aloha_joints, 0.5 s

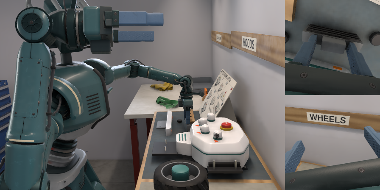R joints 42 68 34 122 -98 84 2, 374 -398 545, 97 22 -7, 23 -94 25, 110. L joints 88 72 -102 85 -89 77 21, 453 469 54, -1 0 -100, 13 -99 0, 56. Torso joints 425. Base. Camera 424 -925 550, -14 96 -24, 99 13 -7
[1.538, 1.250, -1.775, 1.481, -1.555, 1.342, 0.360, 0.51, 0.731, 1.181, 0.587, 2.132, -1.712, 1.471, 0.034, 1.00, 0.425, 0.000, 0.000, 0.000]

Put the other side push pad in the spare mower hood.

[1.538, 1.252, -1.772, 1.477, -1.546, 1.343, 0.352, 0.06, 0.731, 1.181, 0.587, 2.132, -1.712, 1.471, 0.034, 1.00, 0.425, 0.000, 0.000, 0.000]
